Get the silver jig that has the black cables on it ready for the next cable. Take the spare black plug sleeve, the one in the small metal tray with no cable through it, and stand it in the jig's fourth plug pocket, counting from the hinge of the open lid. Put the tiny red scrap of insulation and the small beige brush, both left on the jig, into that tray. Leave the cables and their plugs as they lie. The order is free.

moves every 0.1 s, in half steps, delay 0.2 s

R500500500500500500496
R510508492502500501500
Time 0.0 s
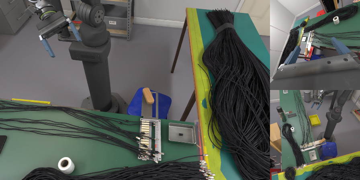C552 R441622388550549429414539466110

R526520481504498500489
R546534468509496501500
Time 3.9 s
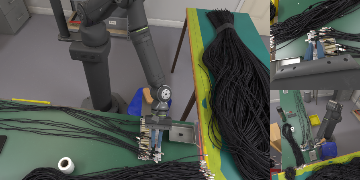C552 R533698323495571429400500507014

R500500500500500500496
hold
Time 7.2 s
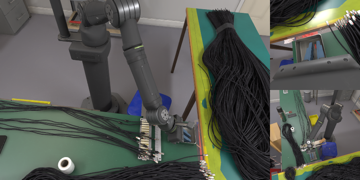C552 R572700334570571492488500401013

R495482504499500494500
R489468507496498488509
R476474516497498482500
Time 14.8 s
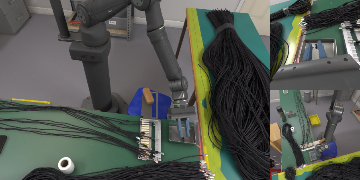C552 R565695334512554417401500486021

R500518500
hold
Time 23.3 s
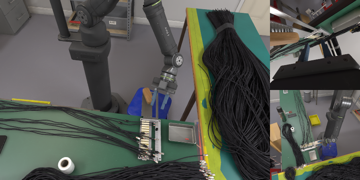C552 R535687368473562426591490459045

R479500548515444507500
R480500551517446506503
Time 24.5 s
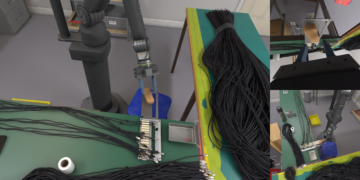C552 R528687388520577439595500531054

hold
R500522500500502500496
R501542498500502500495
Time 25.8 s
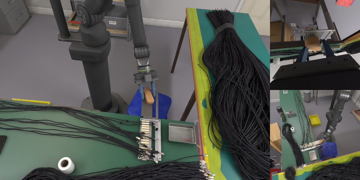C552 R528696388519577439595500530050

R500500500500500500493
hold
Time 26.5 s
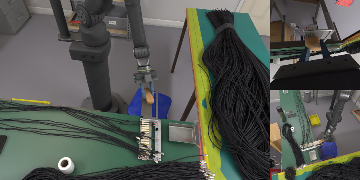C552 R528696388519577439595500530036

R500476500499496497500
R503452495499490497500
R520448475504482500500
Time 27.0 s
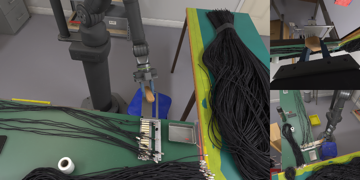C552 R528690387523576440594499534036

R553490434508464505500
R554498433510462504500
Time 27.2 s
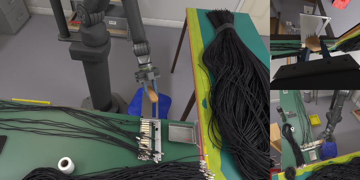C552 R532687382526578444591500542036

R551498438508462503500
R548498443504464500500
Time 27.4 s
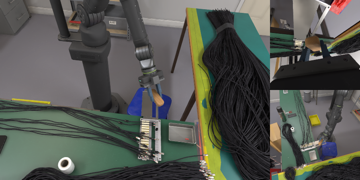C552 R538686376531581450585500553036

R548498443503462499500
R549496441499460497500
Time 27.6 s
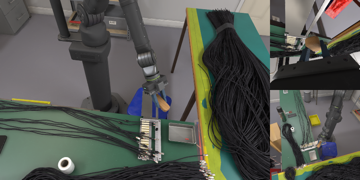C552 R543686369537583458576499565036

R547498444499462497500
R545498448499462494500
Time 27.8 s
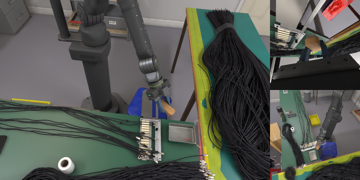C552 R548686363542583464567498574036

R539500449497462493500
R538498451494462491500
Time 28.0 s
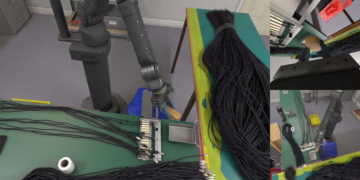C552 R553686357548583470555498583036

R539500454494464491500
R538504455494466491500
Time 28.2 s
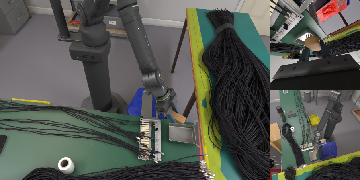C552 R557686351553582477543498590036

R531510463494468491500
R518520476496476495500
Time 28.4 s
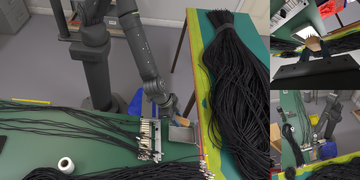C552 R561686346558579483530499595036

R509528489499484497500
R502520497
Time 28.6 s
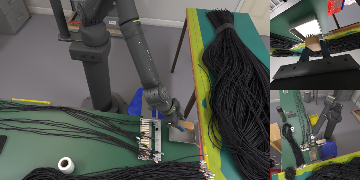C552 R565687341563577489516501599036

hold
R500500500
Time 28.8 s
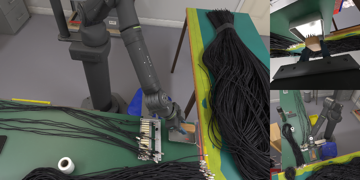C552 R566690341564577492512501599036

hold
R500504500
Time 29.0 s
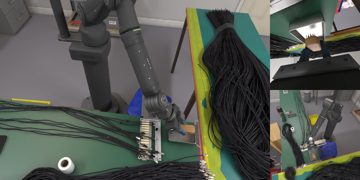C552 R566691341564576492511500599036

R500518500
R502534501
R501536503
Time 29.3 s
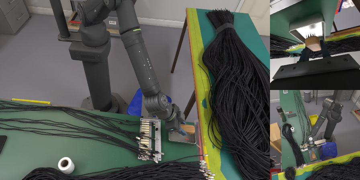C552 R566691341564576492511500599036

R499530502500500500510
R500516500
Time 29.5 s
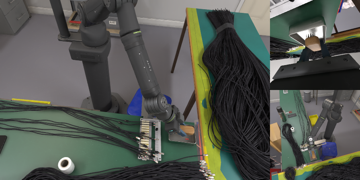C552 R566695341564577492511500599036

hold
hold
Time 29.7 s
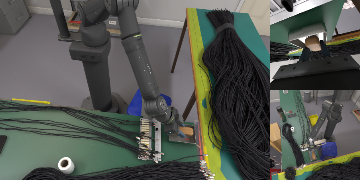C552 R566698341564576493511500599036

hold
hold
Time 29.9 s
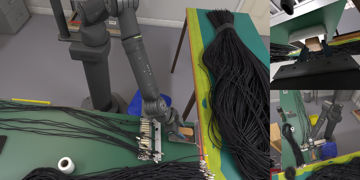C552 R566698341564576492511500599046

R496476500
R490450501500500500521
R483420501
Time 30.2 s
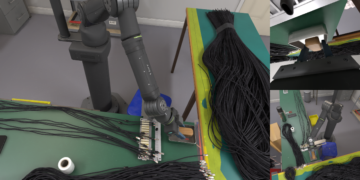C552 R566698341564577493511500599046

R475410503502500501540
R466406505502500501540
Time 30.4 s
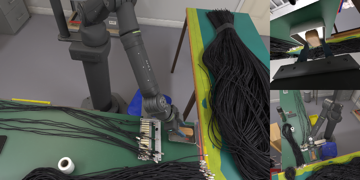C552 R565691341564576492511500599046

R464412505500500500540
R470432502500500500527
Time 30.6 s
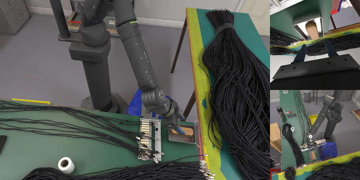C552 R561679341564577493511500599083

R480456502
R492478502
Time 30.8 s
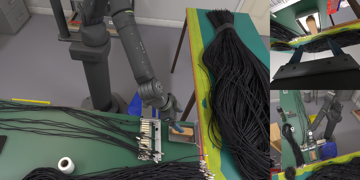C552 R558672342564576492512501599086

hold
hold
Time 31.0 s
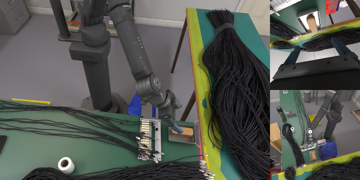C552 R556669342564577492512500599110

hold
hold
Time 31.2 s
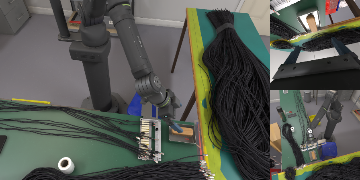C552 R556668342564577493512500599110

hold
hold
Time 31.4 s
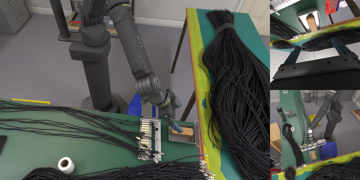C552 R556668342564577493511500599110

hold
hold
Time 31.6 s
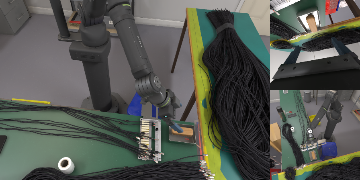C552 R556668342564577493511500599110

hold
hold
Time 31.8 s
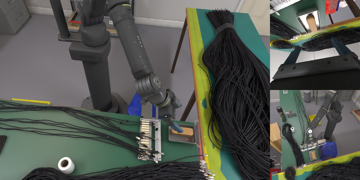C552 R556668342564577493511500599110

done
